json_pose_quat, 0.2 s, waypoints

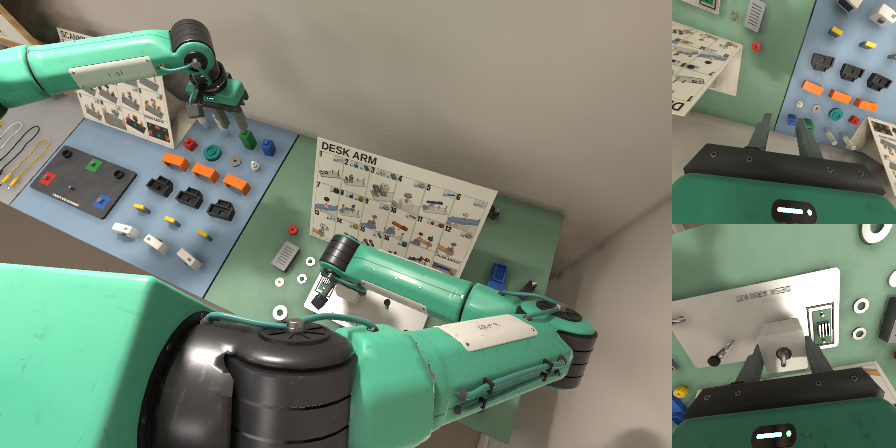R 332 -231 70, 0 0 -100, 34 94 0, 56. L 622 47 321, 0 0 -100, 19 98 0, 37. Base. Camera 89 -326 968, 41 15 -90, 11 -99 -11
{"right": {"position": [0.332, -0.231, 0.070], "rotation": [0.001, -0.172, -0.985, -0.001], "gripper": 0.056}, "left": {"position": [0.622, 0.047, 0.321], "rotation": [0.001, -0.095, -0.995, -0.001], "gripper": 0.037}, "base": [0.000, 0.000, 0.000]}

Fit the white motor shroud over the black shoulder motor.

{"right": {"position": [0.332, -0.231, 0.065], "gripper": 0.046}}
